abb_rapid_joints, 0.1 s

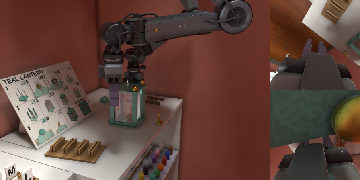R joints -23 20 -18 93 -24 -64 -28, 222 -227 91, -1 -1 -100, 96 -26 0, 42. L joints -38 -5 4 125 27 -87 -21, 201 290 244, 0 0 -100, 22 -98 0, 24. Torso joints 786. Base. Camera 14 1056 522, 15 -94 -30, -99 -16 0
T_ROB_R: MoveAbsJ [-22.7,20.4,-18.4,93.4,-23.6,-63.6,-28.2], vmax, fine, tool0;
T_ROB_R: g_MoveTo 42.1;
T_ROB_L: MoveAbsJ [-37.9,-5.1,3.9,125.2,27.3,-86.7,-20.8], vmax, fine, tool0;
T_ROB_L: g_MoveTo 23.8;
Set_torso [786.0];
Set_base [0.0,0.0,0.0];

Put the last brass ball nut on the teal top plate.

T_ROB_R: MoveAbsJ [-19.7,20.6,-21.8,86.6,-20.2,-59.2,-29.4], vmax, fine, tool0;
Set_base [-0.2,-0.2,0.0];
